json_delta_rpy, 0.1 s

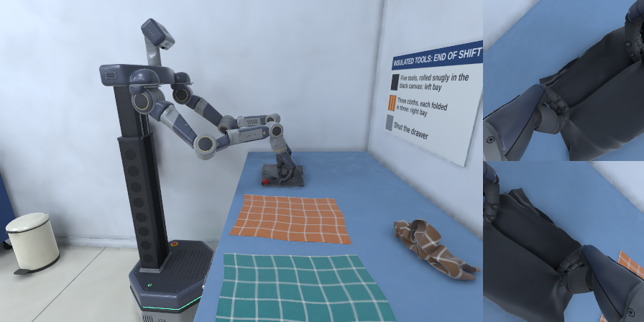R 623 -99 848, -35 7 -94, 94 8 -34, 0, tips 15 46 122, 22 56 125, 4 56 124, -13 52 121, -28 54 110. L 620 103 849, -35 -7 -94, -94 7 34, 0, tips 15 -46 121, 22 -55 126, 5 -54 124, -13 -50 121, -27 -52 109. Base. Camera 587 -1226 1282, -12 95 -30, 99 12 -4

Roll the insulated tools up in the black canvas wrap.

{"right": {"position": {"x": -0.4, "y": 0.0, "z": -2.5}}, "left": {"position": {"x": 0.1, "y": 0.0, "z": -2.6}}}
